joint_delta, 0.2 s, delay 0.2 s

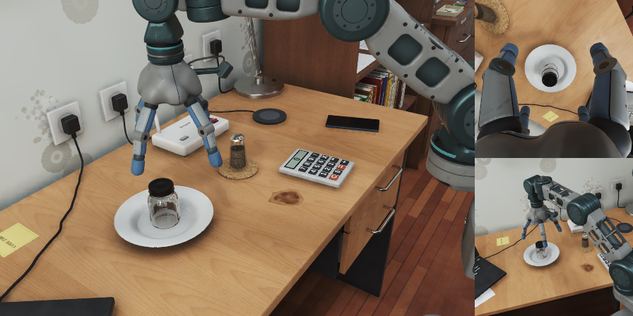R joints -25 -5 45 49 0 85 -60, 643 322 189, 1 0 -100, 0 100 0, 160, tips 0 -92 158, 93 0 158, 0 93 157, -93 0 157. Torso joints 515. Camera 111 834 588, 52 -68 -51, -80 -59 -3

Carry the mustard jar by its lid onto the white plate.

R506491443570499490505500t500498500i500500500m500500500r501500500
